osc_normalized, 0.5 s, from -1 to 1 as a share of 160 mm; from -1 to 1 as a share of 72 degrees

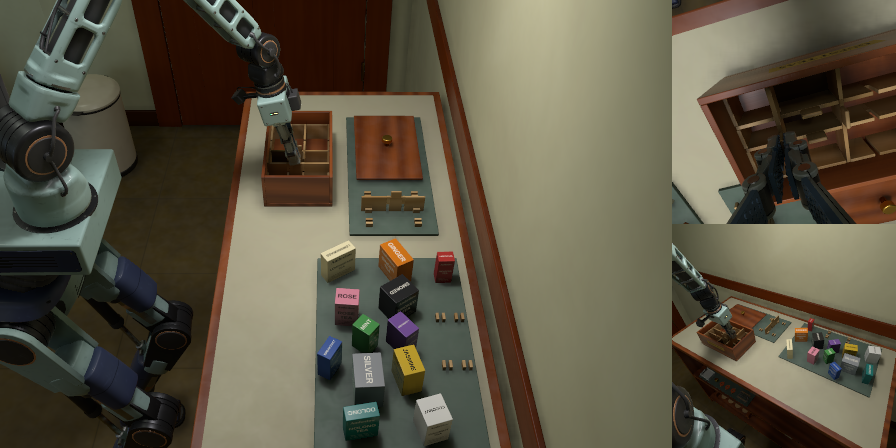R 453 293 103, 22 -1 -98, 1 100 -1, 4. Base. Camera 528 -906 1077, 1 71 -71, 100 -1 1

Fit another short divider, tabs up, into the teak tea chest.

[0.000, -0.002, -0.033, 0.000, 0.000, 0.000, 1.00, 0.000, 0.000, 0.000]
